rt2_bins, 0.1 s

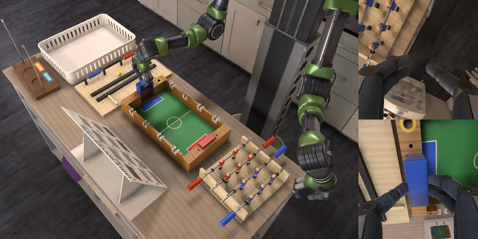R 556 -336 1003, -2 4 -100, 0 100 4, 28, tips 0 -23 145, 12 22 147, -12 22 146. L 537 524 1071, -1 -10 -100, -41 91 -9, 23, tips 0 21 145, 12 -20 147, -12 -20 147. Base. Camera 1171 553 2056, -43 -45 -78, -73 68 1

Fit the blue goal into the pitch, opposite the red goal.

0 128 128 126 128 128 128 229 128 128 128 128 128 128 128 128 128 128 128 128 128 128 128 207 128 128 128 128 128 128 128 128 128 128 128 128
